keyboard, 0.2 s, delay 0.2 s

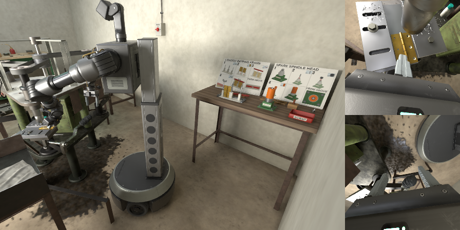R -665 568 1347, -3 99 -14, 97 0 -23, 82. L -916 657 1131, -61 76 20, 32 0 95, 0. Base. Camera 1330, 0 44 90, 100 0 0

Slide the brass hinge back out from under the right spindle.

L> a9 f6 s1
